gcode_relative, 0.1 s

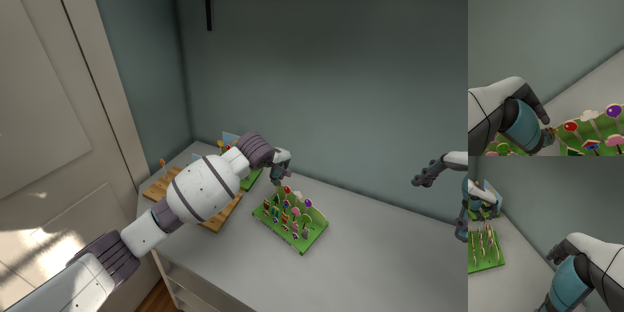R 546 -391 323, 0 0 -100, 100 0 0, 119, tips 21 -14 152, 30 130 154, 6 130 155. L 776 -76 145, 12 -9 -99, -88 46 -15, 3, tips 22 -41 153, 24 -75 154, 9 -54 93. Base. Head 7 37. Camera 187 11 685, 79 10 -61, 13 -99 0

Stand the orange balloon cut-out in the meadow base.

T2 G91 G1 X0.7 Y3.2 Z13.0 A0.0 B0.0 C0.0 S3.1
